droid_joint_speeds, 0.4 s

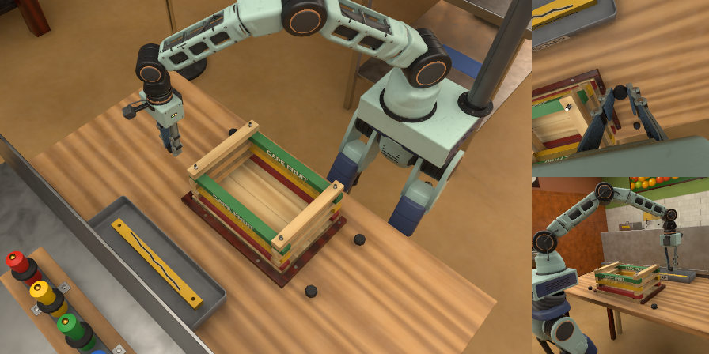R joints 34 53 -10 66 9 62 -42, 518 -405 155, 1 -1 -100, -5 -100 1, 28. Torso joints 402. Base. Camera 940 347 1154, -42 -40 -81, -68 73 -1

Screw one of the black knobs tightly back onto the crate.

[0.10, -0.30, 0.42, 0.23, -0.37, 0.03, -1.60, 1.00, 0.000, 0.000, 0.000, 0.000]
